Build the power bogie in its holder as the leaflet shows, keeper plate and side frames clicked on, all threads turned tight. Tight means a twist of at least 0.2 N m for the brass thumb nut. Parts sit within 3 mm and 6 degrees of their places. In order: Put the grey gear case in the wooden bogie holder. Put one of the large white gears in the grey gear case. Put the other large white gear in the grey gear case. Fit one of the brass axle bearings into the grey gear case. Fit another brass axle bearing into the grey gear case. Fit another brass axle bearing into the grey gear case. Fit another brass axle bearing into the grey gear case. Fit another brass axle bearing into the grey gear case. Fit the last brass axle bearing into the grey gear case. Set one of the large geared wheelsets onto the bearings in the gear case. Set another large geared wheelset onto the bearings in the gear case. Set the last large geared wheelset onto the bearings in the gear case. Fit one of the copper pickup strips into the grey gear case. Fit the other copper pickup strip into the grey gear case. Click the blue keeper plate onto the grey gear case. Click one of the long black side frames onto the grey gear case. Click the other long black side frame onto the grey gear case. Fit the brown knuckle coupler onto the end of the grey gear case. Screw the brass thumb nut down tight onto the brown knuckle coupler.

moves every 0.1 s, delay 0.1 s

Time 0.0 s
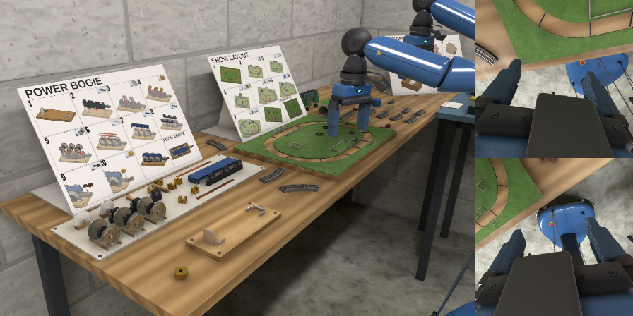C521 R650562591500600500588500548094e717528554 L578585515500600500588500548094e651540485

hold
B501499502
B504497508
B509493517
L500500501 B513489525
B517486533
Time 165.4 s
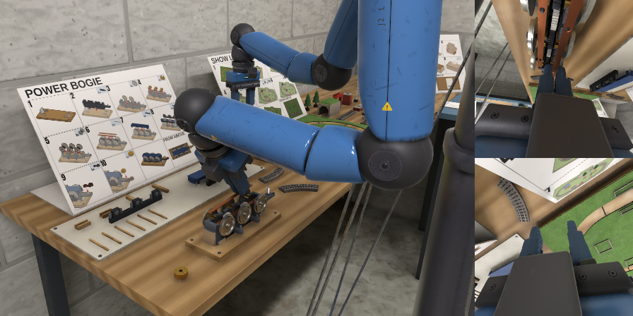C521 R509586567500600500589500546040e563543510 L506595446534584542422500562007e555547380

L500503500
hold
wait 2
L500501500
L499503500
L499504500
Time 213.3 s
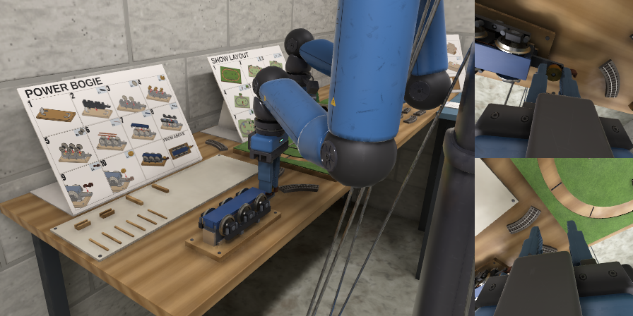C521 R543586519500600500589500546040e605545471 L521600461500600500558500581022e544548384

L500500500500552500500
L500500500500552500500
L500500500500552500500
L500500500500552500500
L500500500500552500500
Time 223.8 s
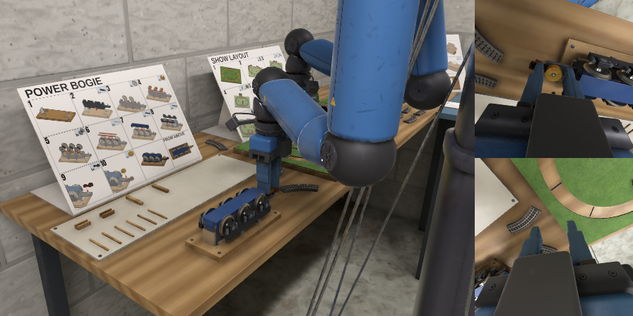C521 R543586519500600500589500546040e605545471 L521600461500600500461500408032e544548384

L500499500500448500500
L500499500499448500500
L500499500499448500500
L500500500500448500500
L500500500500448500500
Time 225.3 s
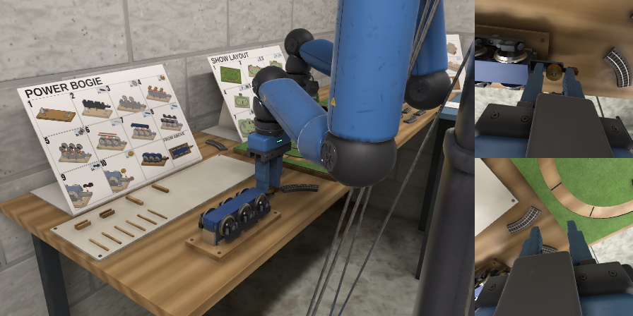C521 R543586519500600500589500546040e605545471 L521600461500600500561500580032e544548384

L500500500500448500500
L500500500500448500500
L500500500500448500500
L500499500500448500500
L500499500500448500500
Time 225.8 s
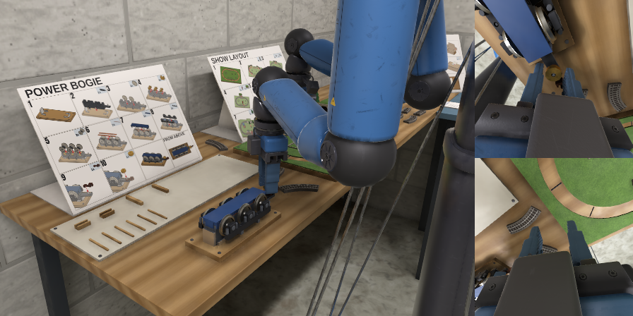C521 R543586519500600500589500546040e605545471 L521600461500600500466500594032e544548384

L500500500500448500500
L500500500500448500500
L500500500500449500500
L501500500500454500500
L501500500500462500485
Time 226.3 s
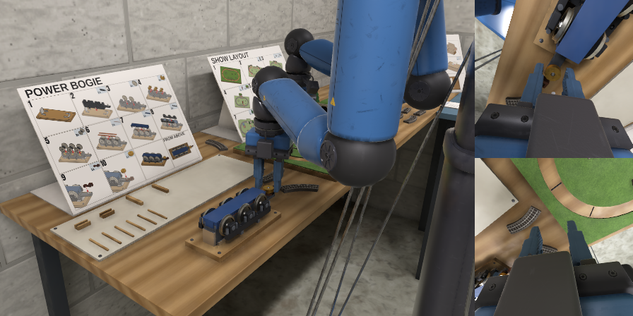C521 R543586519500600500589500546040e605545471 L521600461500600500401500517032e544548385

L500500500500478500500
hold
L500500500500499500500
hold
hold
L500500499500503500500
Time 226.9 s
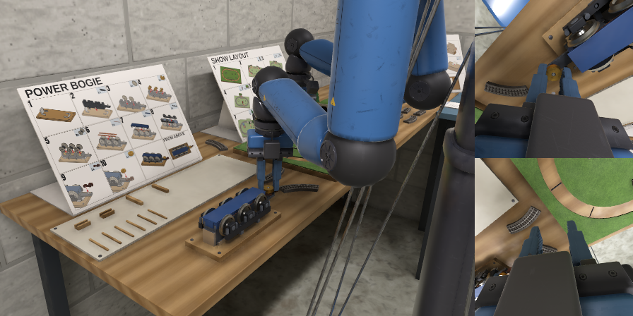C521 R543586519500600500589500546040e605545471 L521600461500600500400500497022e544548385

L500500499500516500490
L500500500500531500500
L500500500500542500500
L500500500500549500500
L500500500500552500500
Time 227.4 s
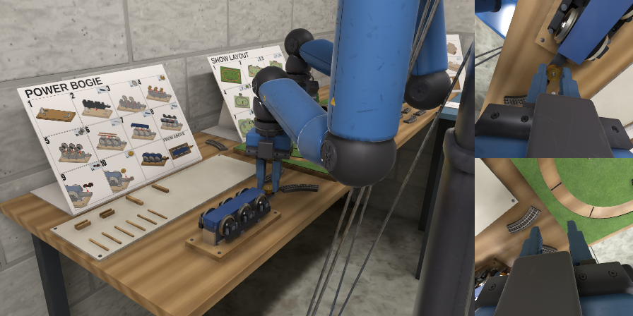C521 R543586519500600500589500546040e605545471 L521600461500600500412500547022e544548385

L500500500500552500500
L500500500501552500500
L500500500501552500500
L500500500500552500500
L500500500500552500500
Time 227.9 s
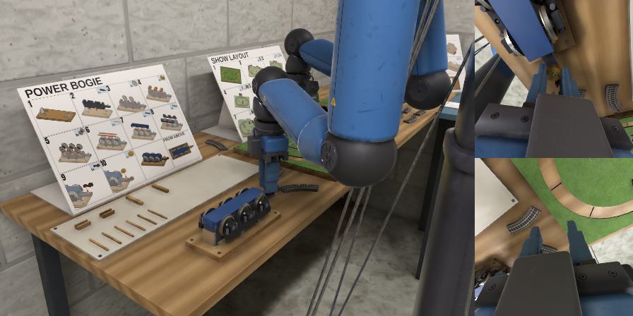C521 R543586519500600500589500546040e605545471 L521600461500600500481500598022e544548384

L500500499500552500500
L500500499500552500500
L500500499500552500500
L500500500500553500500
L500500500500553500500
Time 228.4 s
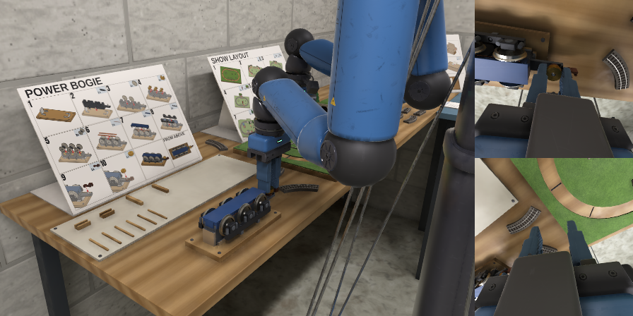C521 R543586519500600500589500546040e605545471 L521600461500600500572500569022e544548384

L500500499500552500500
L500500499500552500500
L500500499500552500500
L500500499500552500500
L500500499500552500500
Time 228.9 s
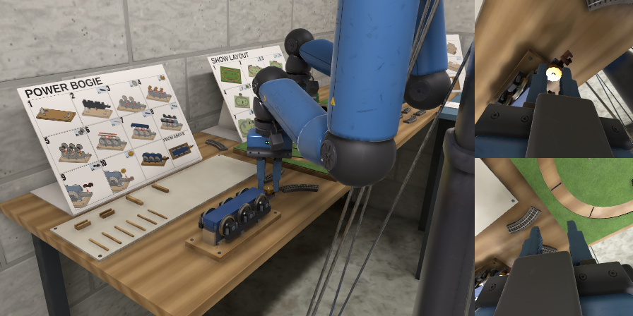C521 R543586519500600500589500546040e605545471 L521600461500600500597500476022e544548384

L500500499500552500500
L500500500500552500500
L499500500500552500500
L499500500500552500500
L500500499500552500500
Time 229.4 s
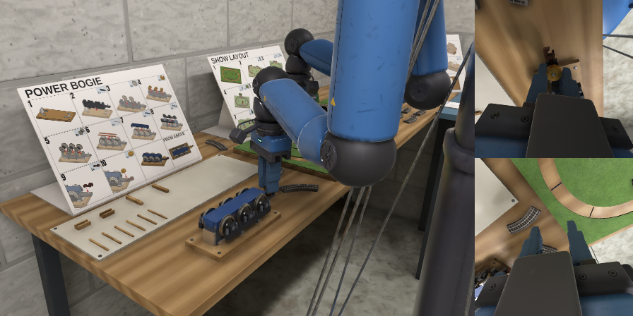C521 R543586519500600500589500546040e605545471 L521600461500600500533500406022e544548384

L500500499500552500500
L500500500500553500500
L499500500500552500500
L499500500500546500500
L500500500500538500500
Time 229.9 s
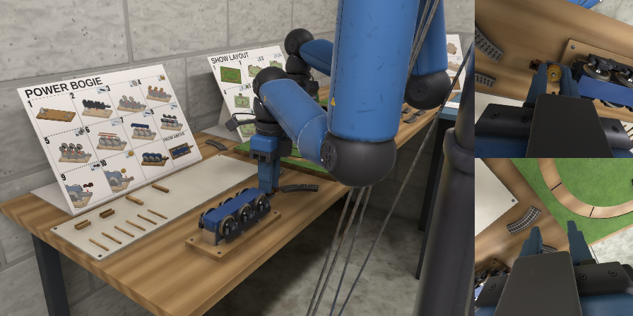C521 R543586519500600500589500546040e605545471 L521600461500600500439500421022e544548384

L500500500500522500500
hold
hold
L500500500500500500510
hold
hold
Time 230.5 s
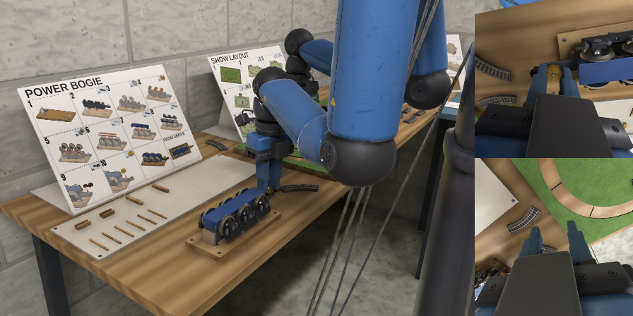C521 R543586519500600500589500546040e605545471 L521600461500600500415500448022e544548384

hold
hold
hold
L500500500500497500500
L500499500500484500500
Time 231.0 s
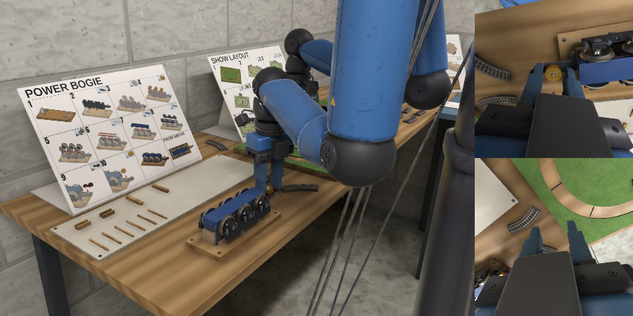C521 R543586519500600500589500546040e605545471 L521600461500600500416500446032e544548384

L500499500500469500500
L500499500500458500500
L500500499500451500500
L500500499500448500500
L500499500500448500500
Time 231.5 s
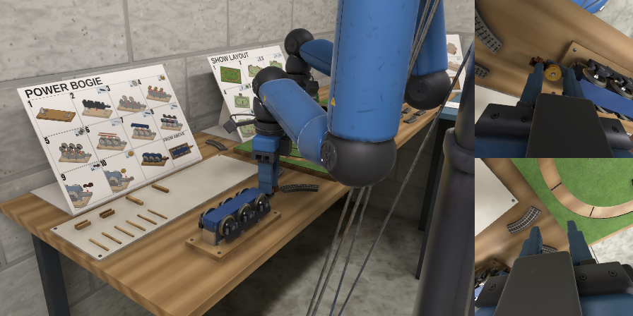C521 R543586519500600500589500546040e605545471 L521600460500600500470500405032e544548384

L500499500500448500500
L500500500500448500500
L500500500500448500500
L500500500499448500500
L500500500499448500500
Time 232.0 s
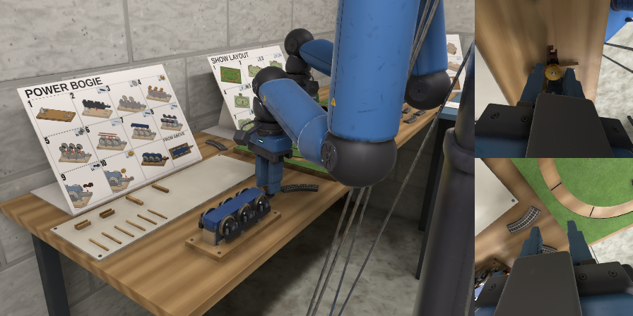C521 R543586519500600500589500546040e605545471 L521600460500600500564500423032e544548384

L500499500500448500500
L500499500500448500500
L500500500500448500500
L500500500500448500500
L501500500500448500500
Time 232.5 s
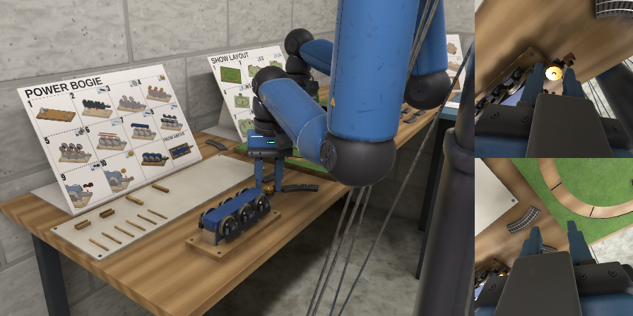C521 R543586519500600500589500546040e605545471 L521600461500600500598500522032e544548385

L501500500500448500500
L500500500500448500500
L500500500500448500500
L500500500500447500500
L500500500500448500500
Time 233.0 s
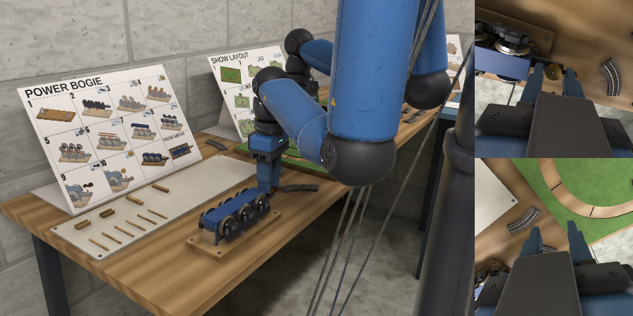C521 R543586519500600500589500546040e605545471 L521600461500600500534500594032e544548384

L500499500500448500500
L500499500500448500500
L500500500500448500500
L500500500500448500500
L500500500500448500500
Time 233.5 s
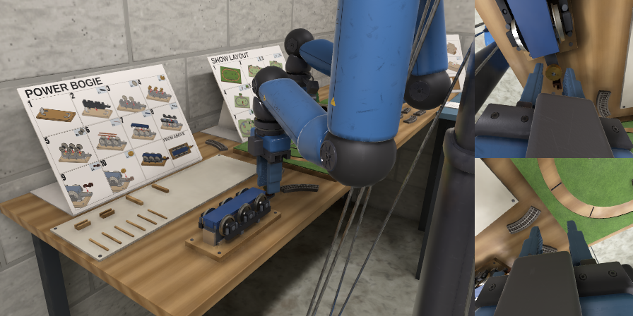C521 R543586519500600500589500546040e605545471 L521600461500600500440500580032e544548384

L500500500500448500500
L500500500500448500500
L500500500500454500500
L500500500500462500485
L500499500500478500500
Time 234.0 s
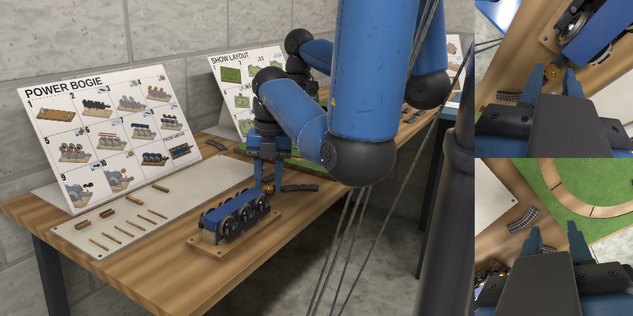C521 R543586519500600500589500546040e605545471 L521600461500600500401500510032e544548384

L500499499500493501500
hold
L500500500500500500500
hold
hold
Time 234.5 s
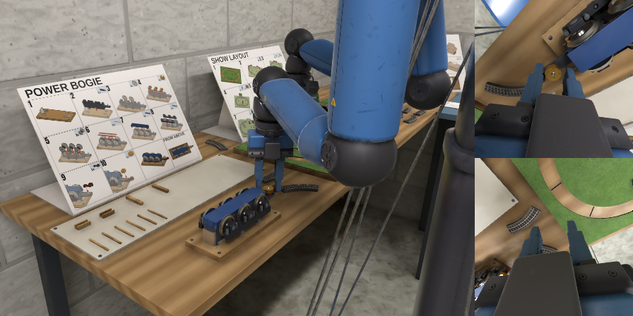C521 R543586519500600500589500546040e605545471 L521600460500600500400500497028e544548384

hold
L500500500500503500500
L500500500500516500500
L500500500500531500490
L500500500500542500500
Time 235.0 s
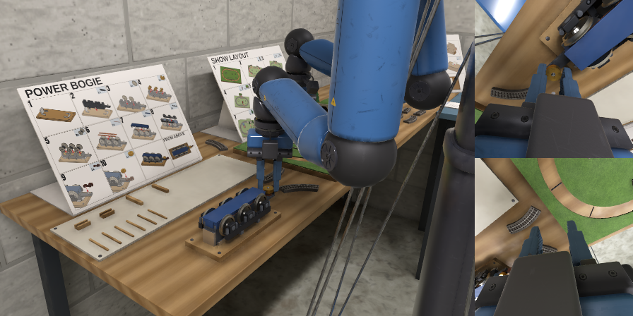C521 R543586519500600500589500546040e605545471 L521600460500600500402500521023e544548384

L500500501500549500490
L501500501500552500490
L501500501500552500500
L501500500500552500500
L501500500500552499500
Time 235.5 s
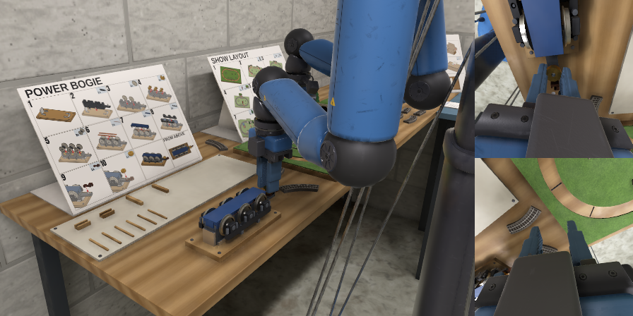C521 R543586519500600500589500546040e605545471 L521600461500600500453500588022e544548384

L501500500500552499500
L501500500500552500500
L501500499500553500500
L501500499500552500500
L500500499500552500500
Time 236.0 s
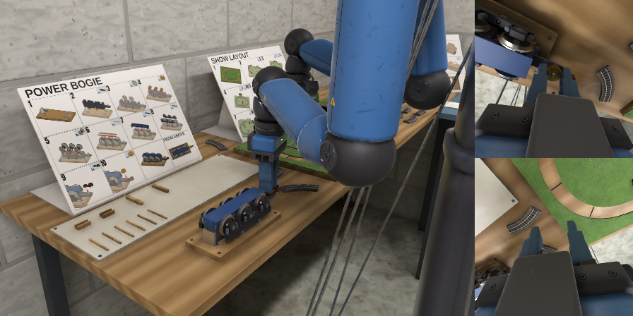C521 R543586519500600500589500546040e605545471 L521600461500600500549500587022e544548384

L500500499500552499500
L500500498500552500500
L500500498500552500500
L500500498499552500500
L500500498499552500500
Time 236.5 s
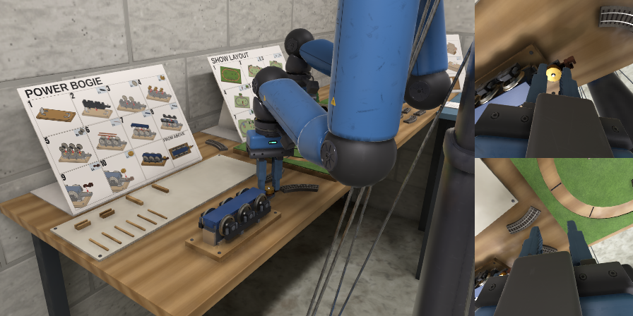C521 R543586519500600500589500546040e605545471 L521600461500600500600500506022e544548384

L499500498500552500500
L499500498500552500500
L499500498500552501500
L499500498500553501500
L498500499500552501500
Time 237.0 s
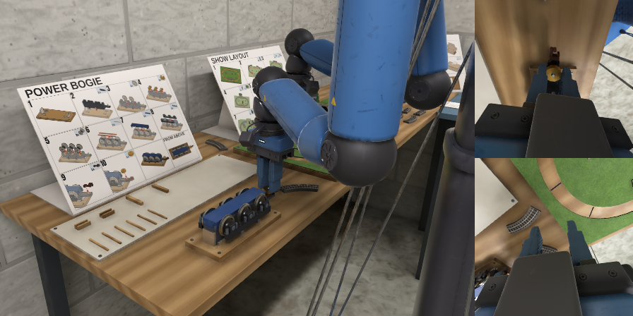C521 R543586519500600500589500546040e605545471 L521600461501600500559500420022e544548384

L498500499500552501500
L498500499500552501500
L498500499500552501500
L498500499500552501500
L498500500500551500500
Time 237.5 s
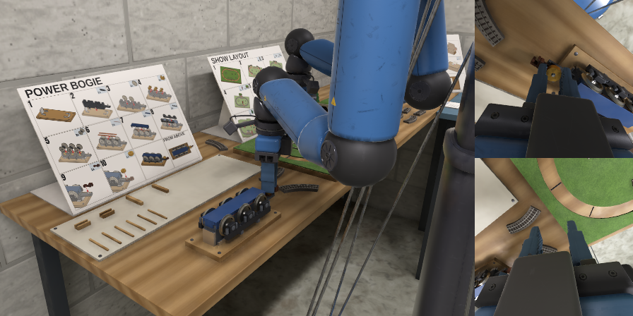C521 R543586519500600500589500546040e605545471 L521600460500600500455500410022e544548384

L498500500500546500500
L499500500501538501500
L499500500501522501500
L499500501500507500500
L499500501500501500500
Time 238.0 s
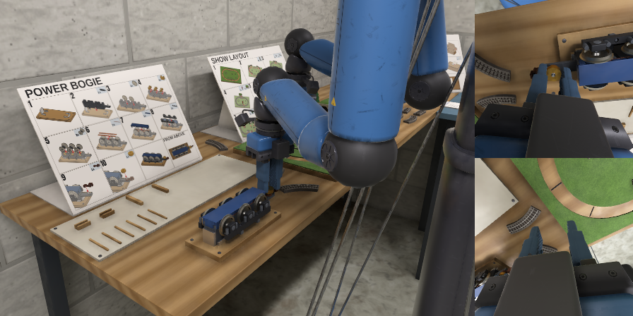C521 R543586519500600500589500546040e605545471 L521600460500600500415500447022e544548384

hold
L499500501500500500510
hold
hold
hold
L500500500500497500500
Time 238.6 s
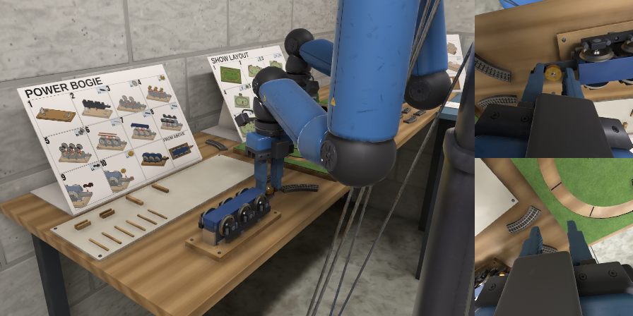C521 R543586519500600500589500546040e605545471 L521600461500600500415500448032e544548385

L500500499500483500500
L500500499500468500500
L500499500500458500500
L500499500500451500500
L500500500500448500500
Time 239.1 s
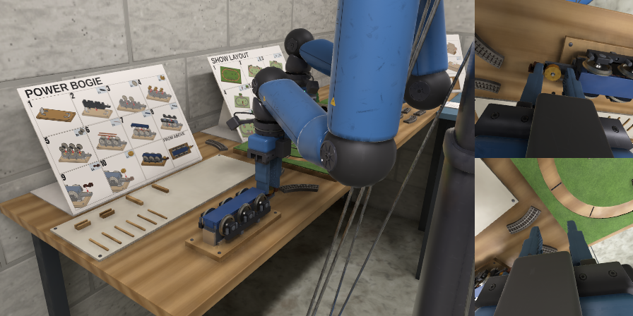C521 R543586519500600500589500546040e605545471 L521600461500600500452500412032e544548385

L500500500500448500500
L500500500500448500500
L500499500499448500500
L501499500499448500500
L501500500500448500500
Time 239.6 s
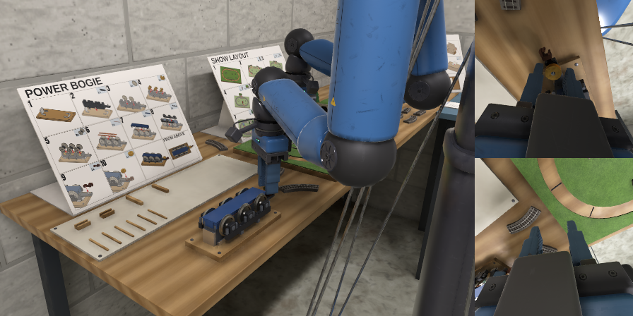C521 R543586519500600500589500546040e605545471 L521600460500600500539500408032e544548385

L500500500500448500500
L500500500500448500500
L500500500500448500500
L500500500500448500500
L500499500500448500500
